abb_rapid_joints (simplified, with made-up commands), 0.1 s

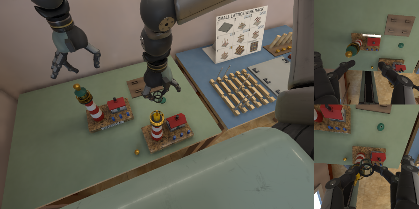R joints 123 32 -115 127 -70 17 -100, 424 -146 1090, 2 -3 -100, 19 -98 3, 30, tips 0 -26 145, 23 89 140, 0 22 146, -23 81 144. L joints 129 8 -129 85 -62 41 -107, 585 75 1165, 0 1 -100, 0 -100 -1, 55, tips 0 37 145, 23 -102 129, 0 -36 147, -23 -103 129. Torso joints 818. Base. Head -21 57. Camera 121 -26 1531, 50 -19 -84, -36 -93 0
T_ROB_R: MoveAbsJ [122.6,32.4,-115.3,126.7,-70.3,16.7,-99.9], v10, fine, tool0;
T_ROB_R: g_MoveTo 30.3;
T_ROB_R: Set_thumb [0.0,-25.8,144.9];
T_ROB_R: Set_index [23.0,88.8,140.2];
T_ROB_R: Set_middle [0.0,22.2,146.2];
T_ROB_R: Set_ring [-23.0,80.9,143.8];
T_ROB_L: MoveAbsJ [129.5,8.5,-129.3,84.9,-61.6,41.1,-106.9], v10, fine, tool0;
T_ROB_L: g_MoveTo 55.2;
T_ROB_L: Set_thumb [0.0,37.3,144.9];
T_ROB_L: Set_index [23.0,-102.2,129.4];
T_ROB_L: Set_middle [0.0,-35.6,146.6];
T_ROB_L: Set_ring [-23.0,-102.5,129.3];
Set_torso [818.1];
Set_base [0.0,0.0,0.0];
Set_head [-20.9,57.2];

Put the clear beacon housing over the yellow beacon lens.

T_ROB_R: MoveAbsJ [127.3,30.9,-111.3,131.8,-70.1,22.7,-91.4], v400, fine, tool0;
T_ROB_R: g_MoveTo 15.6;
T_ROB_R: Set_thumb [0.0,-16.0,142.0];
T_ROB_R: Set_index [23.0,89.4,139.9];
T_ROB_R: Set_middle [0.0,8.4,141.8];
T_ROB_R: Set_ring [-23.0,78.4,144.5];
T_ROB_L: MoveAbsJ [129.4,8.4,-129.3,84.8,-61.6,41.1,-106.9], v10, fine, tool0;
T_ROB_L: g_MoveTo 56.0;
T_ROB_L: Set_thumb [0.0,38.2,144.9];
T_ROB_L: Set_index [23.0,-102.1,129.5];
T_ROB_L: Set_middle [0.0,-35.9,146.7];
T_ROB_L: Set_ring [-23.0,-101.8,129.8];
Set_base [0.0,-0.1,0.0];
